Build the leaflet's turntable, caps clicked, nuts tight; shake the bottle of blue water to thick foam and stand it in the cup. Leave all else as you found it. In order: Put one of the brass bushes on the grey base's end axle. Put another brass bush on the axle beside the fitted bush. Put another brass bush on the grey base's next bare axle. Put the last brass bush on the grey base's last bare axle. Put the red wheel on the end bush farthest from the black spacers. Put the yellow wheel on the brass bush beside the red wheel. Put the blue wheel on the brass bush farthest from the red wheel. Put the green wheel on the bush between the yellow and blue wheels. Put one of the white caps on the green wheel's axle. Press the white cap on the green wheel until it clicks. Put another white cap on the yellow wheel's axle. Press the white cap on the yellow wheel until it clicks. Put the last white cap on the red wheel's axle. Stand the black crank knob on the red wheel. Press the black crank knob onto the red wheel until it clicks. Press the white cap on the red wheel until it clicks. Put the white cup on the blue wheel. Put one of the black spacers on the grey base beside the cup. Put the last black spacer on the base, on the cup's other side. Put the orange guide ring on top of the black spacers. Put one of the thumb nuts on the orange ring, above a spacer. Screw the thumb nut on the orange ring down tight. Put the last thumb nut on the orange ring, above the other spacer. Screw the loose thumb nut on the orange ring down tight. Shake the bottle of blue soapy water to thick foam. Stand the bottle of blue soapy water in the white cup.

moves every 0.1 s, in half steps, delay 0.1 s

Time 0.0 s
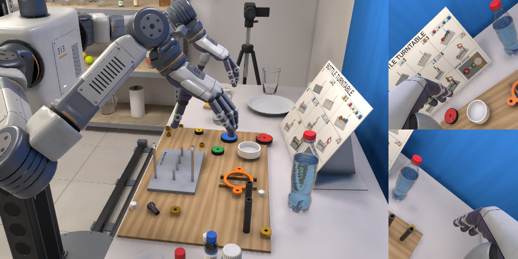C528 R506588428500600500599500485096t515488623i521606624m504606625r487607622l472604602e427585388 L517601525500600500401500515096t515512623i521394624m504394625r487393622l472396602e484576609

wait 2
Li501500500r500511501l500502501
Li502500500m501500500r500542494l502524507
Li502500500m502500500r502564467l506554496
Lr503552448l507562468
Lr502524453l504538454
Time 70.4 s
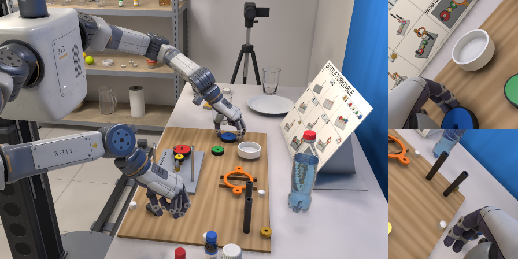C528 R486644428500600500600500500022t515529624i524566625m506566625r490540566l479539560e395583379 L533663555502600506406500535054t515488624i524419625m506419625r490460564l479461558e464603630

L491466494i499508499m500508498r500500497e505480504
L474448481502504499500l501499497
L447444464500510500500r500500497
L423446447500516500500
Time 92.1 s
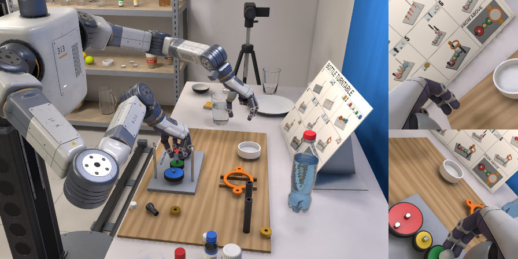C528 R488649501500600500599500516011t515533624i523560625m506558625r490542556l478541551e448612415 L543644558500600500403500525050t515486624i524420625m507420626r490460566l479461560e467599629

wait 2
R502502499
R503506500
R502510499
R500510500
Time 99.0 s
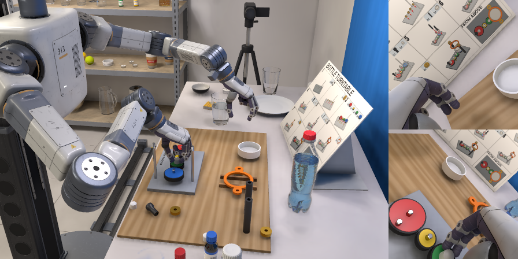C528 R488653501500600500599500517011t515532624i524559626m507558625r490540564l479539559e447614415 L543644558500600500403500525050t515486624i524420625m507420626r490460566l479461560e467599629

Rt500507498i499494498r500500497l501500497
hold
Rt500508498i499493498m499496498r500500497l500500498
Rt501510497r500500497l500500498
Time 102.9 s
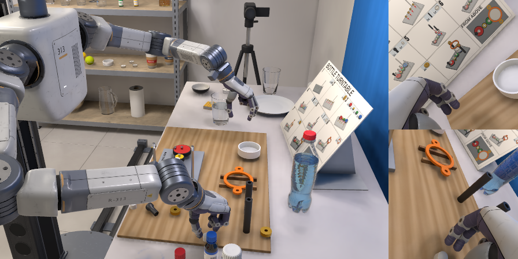C528 R509658429500600500577500564027t515525624i523568625m506568625r490540566l479540560e415597386 L543644558500600500403500525050t515486624i524420625m507420626r490460566l479461560e467599629

R501512502
R501512502
R500512500
R500512500
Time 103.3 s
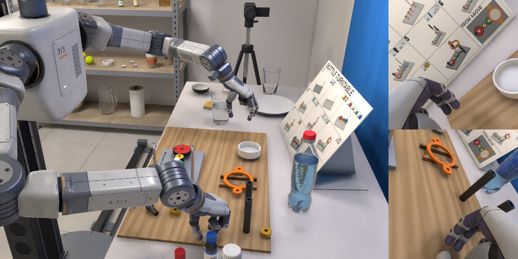C528 R509660429500600500577500564027t515525624i523568625m506568625r490540566l479540560e415598386 L543644558500600500403500525050t515486624i524420625m507420626r490460566l479461560e467599629

R500512500
R500508500
hold
hold
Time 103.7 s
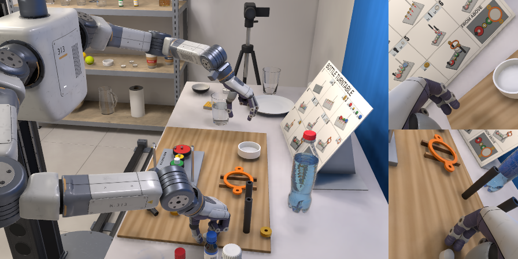C528 R509663429500600500577500564027t515525624i523568625m506568625r490540566l479540560e415599386 L543644558500600500403500525050t515486624i524420625m507420626r490460566l479461560e467599629

hold
Rt500505500i500496500m501496500
hold
Ri500496500m500496500
Rt500504500i500496500m500495500
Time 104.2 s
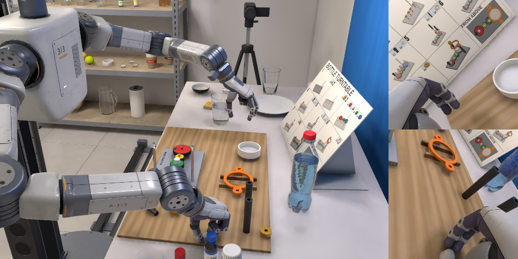C528 R509663429500600500577500564020t515530624i523564625m507565625r490540566l479540560e415599386 L543644558500600500403500525050t515486624i524420625m507420626r490460566l479461560e467599629

Ri500496500m500495500
Rt500503500i500496500m500495500
Rt500504500i500496500m500495500
Rt500499500m499500500
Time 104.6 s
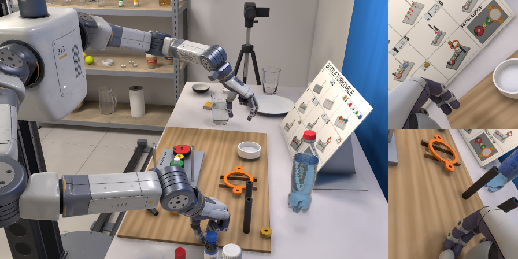C528 R509663429500600500577500564014t515532625i524560625m507560625r490540566l479540560e415599386 L543644558500600500403500525050t515486624i524420625m507420626r490460566l479461560e467599629

Rt500504499i500499500m500499499
Rt501509497i499498499m500497498r500501498l500500498
Rt501511497i499497499m500496498r500500497
Rt501508498l501500497
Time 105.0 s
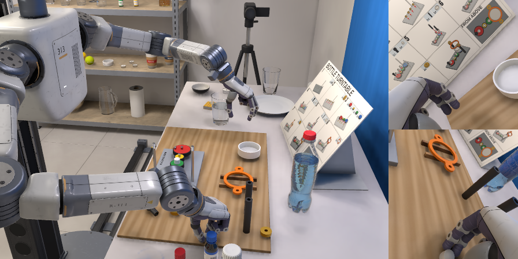C528 R509663429500600500577500564012t515533624i524560626m506559625r490540565l479540559e415599386 L543644558500600500403500525050t515486624i524420625m507420626r490460566l479461560e467599629

R500488500i500495498r500500497
R500464500r500500497l501500498
R500434503t500508498m500496499l500500498
R497412507i499496499r500500497l500500498
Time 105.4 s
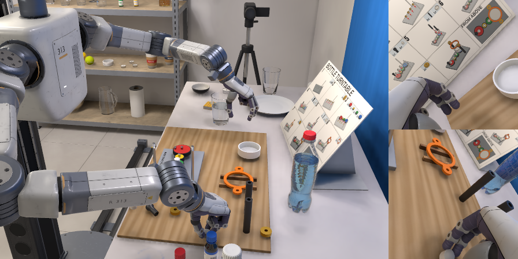C528 R509658429500600500577500564011t515533624i524559625m506559625r491540561l479540556e415598386 L543644558500600500403500525050t515486624i524420625m507420626r490460566l479461560e467599629

R495400523500502500500
R489398550501504502500r500501497l500500498
R483412580501506502500t501509498l500501498
R478434607500508500500t501509497m500495498l500501498e529484506
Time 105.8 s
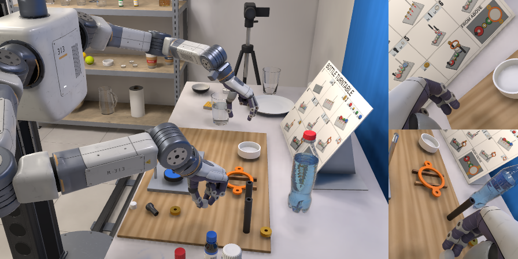C528 R507638436500600500578500562011t515533624i524559625m506559625r491540558l479540553e415592384 L543644558500600500403500525050t515486624i524420625m507420626r490460566l479461560e467599629

R474458622500510500500t501510497i499495498r499501499
R472470626500510500500t501511497i499494498m499494498r499501499l500501499
R470474627500508500500l500501499
R472474626501508502500r500501499
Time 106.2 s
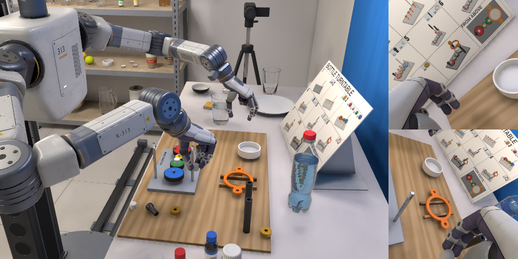C528 R501629460500600500582500557011t515534624i524559625m506558625r490541557l478541552e423591387 L543644558500600500403500525050t515486624i524420625m507420626r490460566l479461560e467599629

R471474628501510502500
R472474630500510500500
R471478628500508500500e595504575
R471484628500508500500
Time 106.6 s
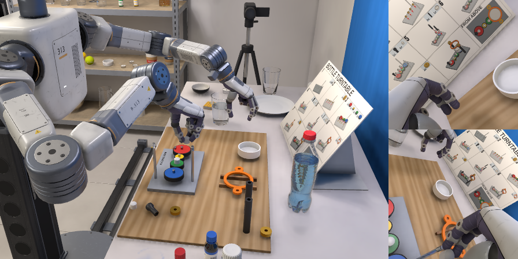C528 R495624486500600500586500552010t515534624i524559625m506558625r490542556l478542551e439594397 L543644558500600500403500525050t515486624i524420625m507420626r490460566l479461560e467599629

R475508616500508500500
R478544594500508500500
R484572563501506502500
R492586533
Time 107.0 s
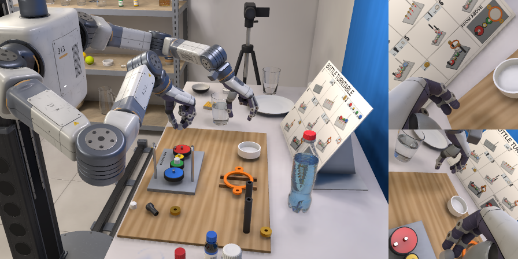C528 R490628508500600499588500547010t515534624i524559625m506558625r490542556l478542551e455597414 L543644558500600500403500525050t515486624i524420625m507420626r490460566l479461560e467599629

R498582511
R498574501
R499558498e484524499
R502544499e489514495
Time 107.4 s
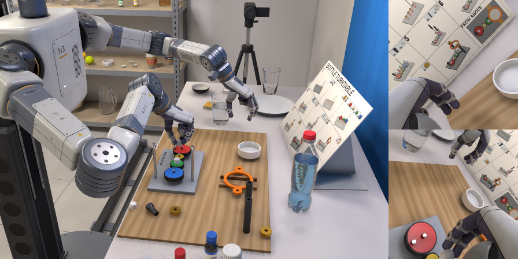C528 R490644511500600500589500547010t515534624i524559625m506558625r490542556l478542551e453607418 L543644558500600500403500525050t515486624i524420625m507420626r490460566l479461560e467599629

R502528499
R500512500
hold
hold
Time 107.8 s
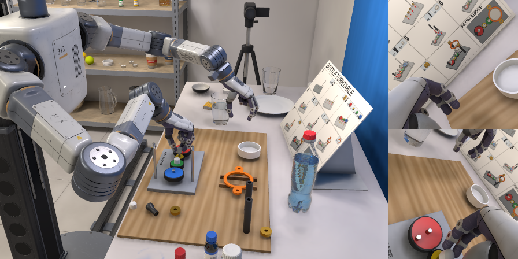C528 R490649511500600500589500547010t515534624i524559625m506558625r490542556l478542551e452609417 L543644558500600500403500525050t515486624i524420625m507420626r490460566l479461560e467599629

R500500500
hold
R502502499
R502504499
R500508500
R500510500
R500512500
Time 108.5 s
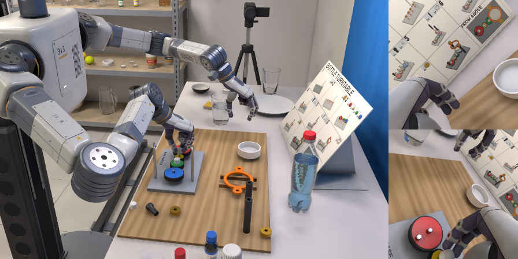C528 R490650511500600500588500547010t515534624i524559625m506558625r490542556l478542551e451610417 L543644558500600500403500525050t515486624i524420625m507420626r490460566l479461560e467599629

R500510500
R500510500
R500510500
hold
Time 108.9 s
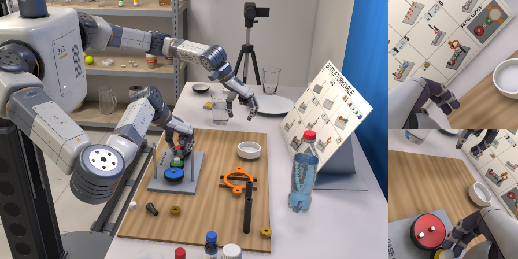C528 R490652511500600500589500547010t515534624i524559625m506558625r490542556l478542551e451611417 L543644558500600500403500525050t515486624i524420625m507420626r490460566l479461560e467599629

hold
hold
Rt500505499i499497499m500498499
Rt500501500i500500501m500499500
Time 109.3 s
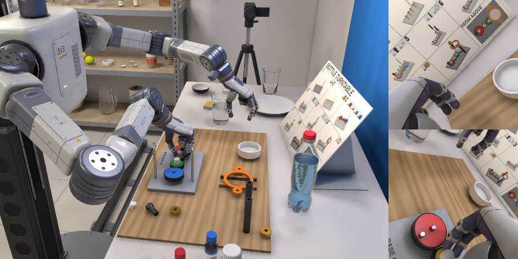C528 R490653511500600500589500547010t515534624i524559625m505558625r490542556l478542551e451611417 L543644558500600500403500525050t515486624i524420625m507420626r490460566l479461560e467599629

Rt500498500i500502500m500502500
Rt500496500i500504500m500504500
Rt500496500i500505500m500505500
Ri500504500
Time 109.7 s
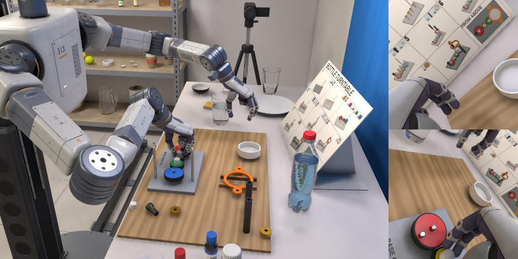C528 R490653511500600500589500547015t515531625i524561625m505560625r490542556l478542551e451611417 L543644558500600500403500525050t515486624i524420625m507420626r490460566l479461560e467599629

Rm500504500r500500503l500499501
Rr500499504l500498505
Rr500498507l500499504
Rm501500500l500499503
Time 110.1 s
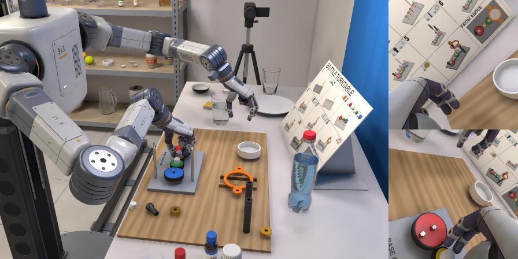C528 R490653511500600500589500547022t515528625i524565625m506565625r490542559l478540553e451611417 L543644558500600500403500525050t515486624i524420625m507420626r490460566l479461560e467599629

R500490500r500499504l500500502
R500472500
R498464497r500500502l501500502
R492474489r500500502
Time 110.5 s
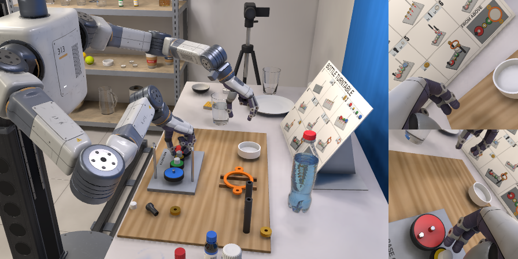C528 R490651511500600500589500547022t515528625i524565625m506565625r490540564l478540557e451610417 L543644558500600500403500525050t515486624i524420625m507420626r490460566l479461560e467599629

R486492483l500500502
R484502482
R488510486l500500501
R494516495l501499501
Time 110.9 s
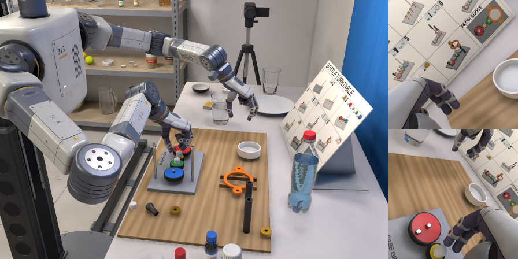C528 R488647508500600500589500547022t515528625i524565625m507565625r490540566l478540559e450609415 L543644558500600500403500525050t515486624i524420625m507420626r490460566l479461560e467599629

R498522497
R499522498
R497526495
R497532495i500502501
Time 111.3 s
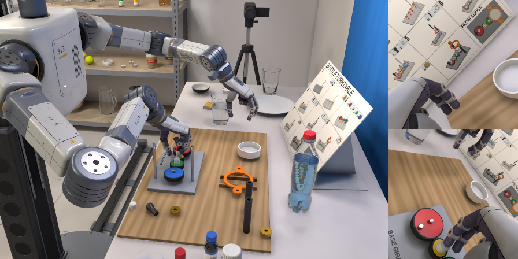C528 R487650507501600501588499547021t515528625i524564625m507565625r490540566l479539560e448610414 L543644558500600500403500525050t515486624i524420625m507420626r490460566l479461560e467599629

R495534493
hold
R495532493i500503502
Ri500504502
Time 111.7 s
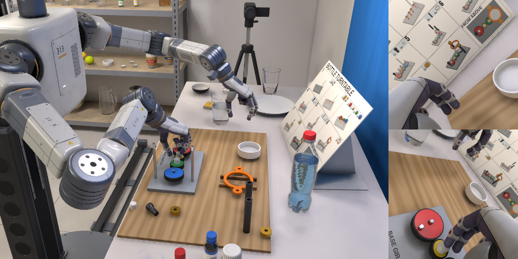C528 R487650508503600502588497547021t515528625i524563624m507565625r490540566l479539560e447611413 L542644558500600500403500525050t515486624i524420625m507420626r490460566l479461560e467599629

hold
R495530493i500505502
R497522495
R499512496e508492504
R500500497i501505502
R502492499
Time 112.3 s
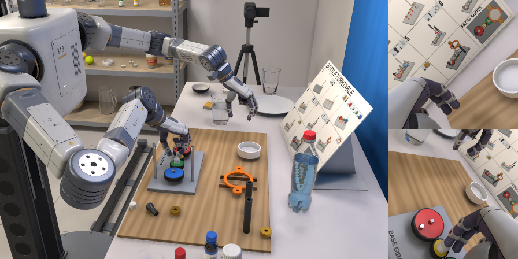C528 R487650507502600502588498547022t515528625i523565625m507565625r490540566l479539560e448610413 L543644558500600500403500525050t515486624i524420625m507420626r490460566l479461560e467599629

R507486507
R512484514i500499500
R516494518i500497499
R514506517
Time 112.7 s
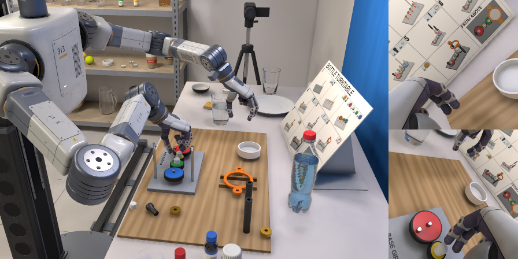C528 R488648508500600500589500547024t515528625i524569627m507565625r490540566l479539560e450609415 L543644558500600500403500525050t515486624i524420625m507420626r490460566l479461560e467599629

R510524510i500498499
R502536503
R500528500
R500512500
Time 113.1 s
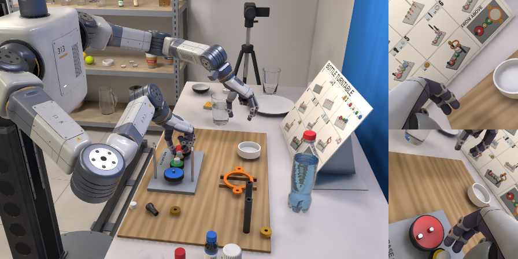C528 R490651511500600500589500547022t515528625i524565625m507565625r490540566l479539560e451611417 L543644558500600500403500525050t515486624i524420625m507420626r490460566l479461560e467599629

hold
hold
hold
Rt500506500i500495500m500495500
hold
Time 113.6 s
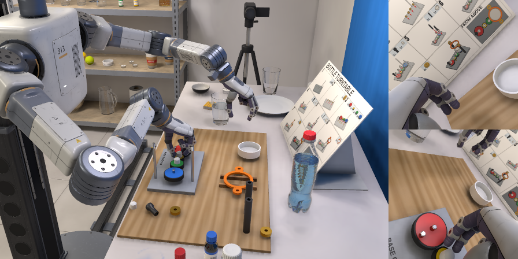C528 R490653511500600500589500547022t515528625i524565625m507565625r490540566l479539560e450612418 L543644558500600500403500525050t515486624i524420625m507420626r490460566l479461560e467599629

Rt500506500i500495500m500494500
Ri500495500m500494500
Rt500500499i500497500m500499500
Rt500506498i499498499m500498498
Rt501511496i499497498m499496497r500500498l500500498
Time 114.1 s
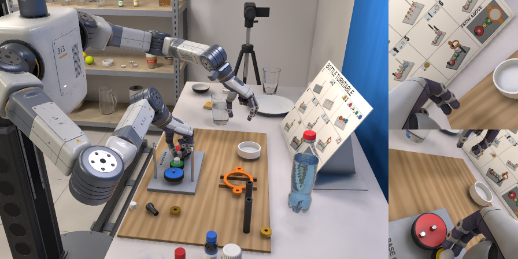C528 R490653511500600500589500547013t515532625i524560626m507560626r490540566l479539560e450612418 L543644558500600500403500525050t515486624i524420625m507420626r490460566l479461560e467599629

Rt501514496i499495498m499495497r500500497
R500498500t501511497i499496499l501500497
R500494500r500500497l501501497
Ri499495498r500500497
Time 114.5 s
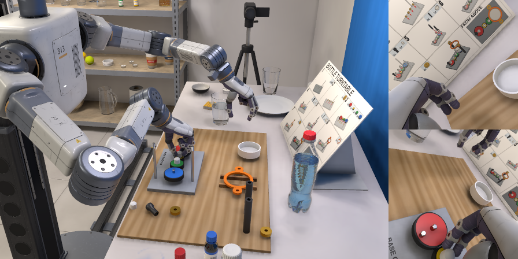C528 R490653511500600500588500547011t515534624i524560625m506559625r490540563l479539557e450612417 L543644558500600500403500525050t515486624i524420625m507420626r490460566l479461560e467599629

Rt501511497r500500497l500500498
Ri499494498r500500497l500500498
Rl500500498
Rr500501497l500501498
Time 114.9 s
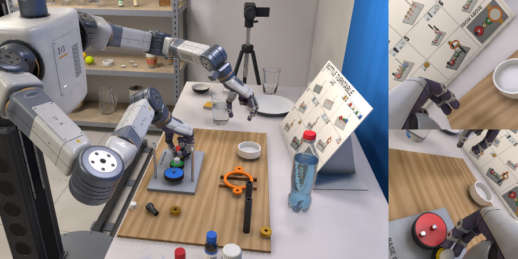C528 R490653511500600500589500547011t515534624i524560625m506559625r491540560l479540554e450612417 L543644558500600500403500525050t515486624i524420625m507420626r490460566l479461560e467599629

Rt501509498i499496499m500496499
Rt500503499i500499499m500499499r500500501l500500501
R501498502t500499500i500501500m500501500
R500498500t500497500i500503500m500503500
R500494500t500496500i500505500m500505500
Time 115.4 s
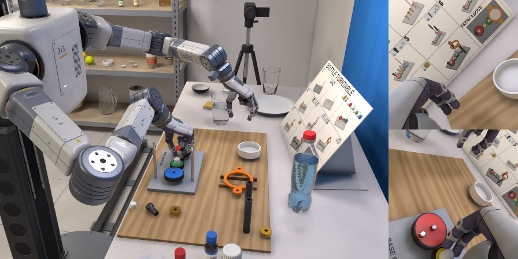C528 R490653511500600500589500547013t515533625i524561625m506560625r491540559l479540554e450611418 L543644558500600500403500525050t515486624i524420625m507420626r490460566l479461560e467599629

R499474498t500493499i500506500m500508500r500500502l500500502
R499452496m500506500l500499504
R499432478500498500500t500496500r500500502e509458481
R498426455500492500500t500499500r500500502e493448456
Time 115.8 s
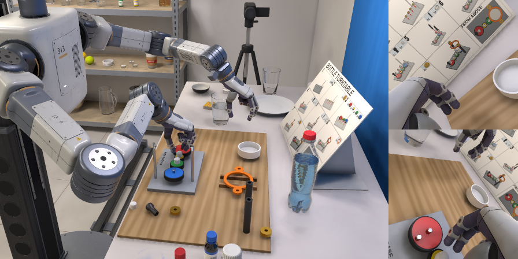C528 R490648510500600500588500547025t515527624i524567625m506567625r491540561l478540556e451609417 L543644558500600500403500525050t515486624i524420625m507420626r490460566l479461560e467599629

R494448419500480500500i499501500l500500502e456448421
R490478392500470500500r500500502e417456397
R480502375500464500500r500500502e388458391
R465516375500462500500
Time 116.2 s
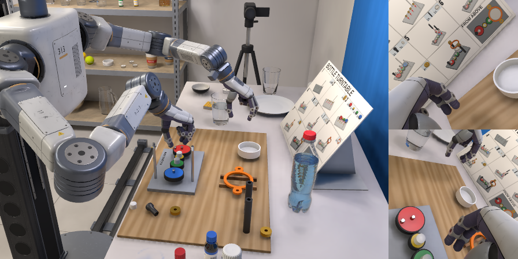C528 R489637496500600500582500557028t515526624i524568625m506568625r491540563l478539559e444599403 L543644558500600500403500525050t515486624i524420625m507420626r490460566l479461560e467599629

R443522388500462500500r499500502
R425520401500462500500r499501501
R415520418500462500500
R413526432498466501500
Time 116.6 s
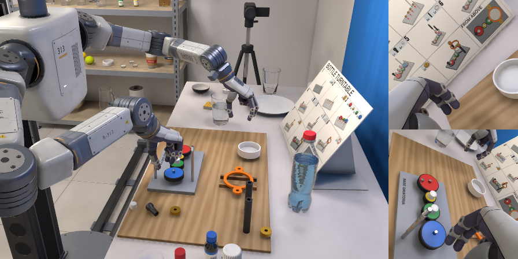C528 R478640473501600500564499577028t515526624i523568625m506568625r490540566l478539559e418591385 L543644558500600500403500525050t515486624i524420625m507420626r490460566l479461560e467599629

R424538451500470503500
R440550464500476503500
R461556476500486500500
R477556485500494500500
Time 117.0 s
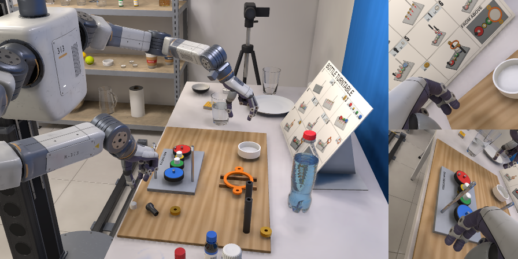C528 R463647462500600500547500588028t515526624i523568625m506568625r490540566l478539559e399585380 L543644558500600500403500525050t515486624i524420625m507420626r490460566l479461560e467599629

R490546493
R496536498
R500520500
R500508500
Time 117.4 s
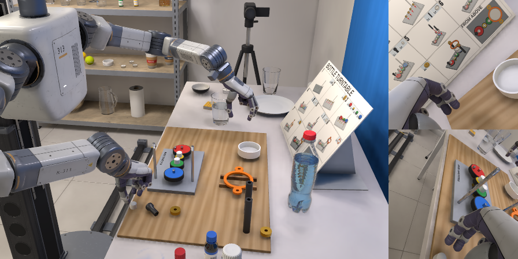C528 R460657460500600500544500590028t515526624i523568625m506568625r490540566l478539559e397587380 L543644558500600500403500525050t515486624i524420625m507420626r490460566l479461560e467599629

hold
hold
hold
R500504500
R500508500
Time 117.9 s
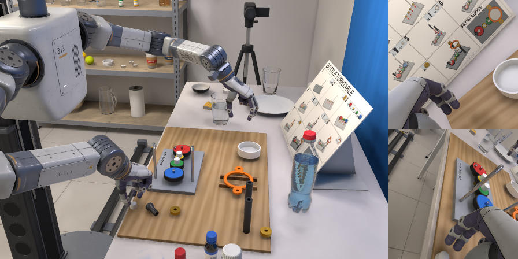C528 R460658460500600500544500590028t515526624i523568625m506568625r490540566l478539559e397587380 L543644558500600500403500525050t515486624i524420625m507420626r490460566l479461560e467599629

R501512502
R501512502
R500512500
R500512500
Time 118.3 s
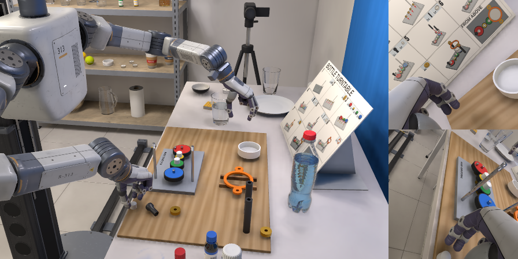C528 R460660460500600500544500590028t515526624i523568625m506568625r490540566l478539559e398588380 L543644558500600500403500525050t515486624i524420625m507420626r490460566l479461560e467599629

R500512500
R501510502
R501506502
hold
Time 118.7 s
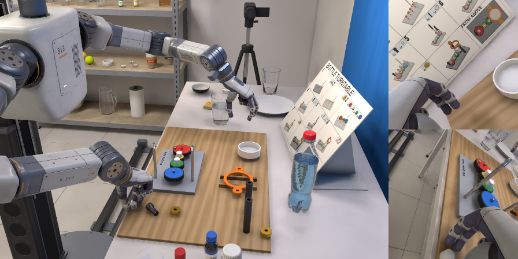C528 R460663460500600500545500590028t515526624i523568625m506568625r490540566l478539559e398589380 L543644558500600500403500525050t515486624i524420625m507420626r490460566l479461560e467599629

hold
hold
Rt500504500i500496500m501496500
hold
Rt500504500i500496500m500496500
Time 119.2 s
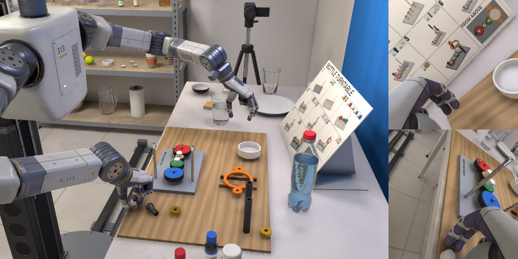C528 R460663460500600500544500590024t515527624i523566625m506566625r490540566l478539559e398589380 L543644558500600500403500525050t515486624i524420625m507420626r490460566l479461560e467599629

Rt500504500i500495500m500495500
Rm500495500
Rt500503500i500495500m500495500
Rt500504500i500495500m500495500
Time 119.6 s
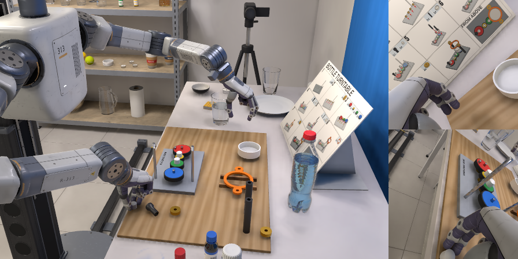C528 R460663460500600500544500590015t515531624i523561625m507560625r490540566l478539559e398589380 L543644558500600500403500525050t515486624i524420625m507420626r490460566l479461560e467599629

Rt500499500i500495500m499500500
Rt500502499i500499499m500499499
Rt501507498i500498499m500497499r500500499l501500499
Rt501510497m500496498r500500497l501500497
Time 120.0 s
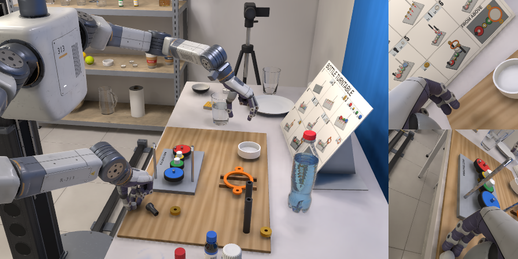C528 R460663460500600500544500590013t515531624i524558625m506559625r490540566l478539559e398589380 L543644558500600500403500525050t515486624i524420625m507420626r490460566l479461560e467599629

Rt501507498m500497499
R500486500t501507498i499496498m500496498r500500497
R500460500r500500497l501501498
R510432510l501501498
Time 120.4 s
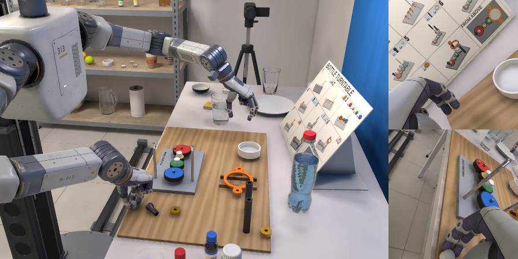C528 R460661460500600500544500590011t515533624i524559625m507559625r490540562l479539556e398589380 L543644558500600500403500525050t515486624i524420625m507420626r490460566l479461560e467599629

R525414521t500508498r500500497l501501498
R552416542500502500500r500501497l500500498e563502509
R580438564500506500500i499496499l500500498
R596462584498506501500t501508498r500501497l500500498
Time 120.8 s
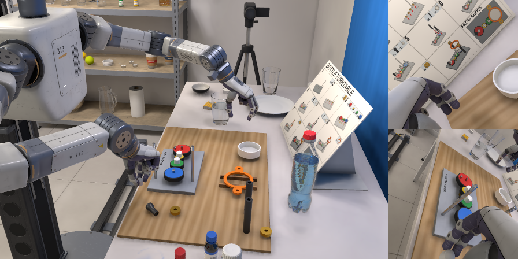C528 R467645466501600500545500589011t515533624i524559625m507558625r490541559l479540554e403587380 L543644558500600500403500525050t515486624i524420625m507420626r490460566l479461560e467599629

R598478600501506502500l500501498
R586482611500506500500t501509498r500501498
R568482621499506498500i499495499m499495498
R549480627500506497500t501510497r500502499l500501499e614516588
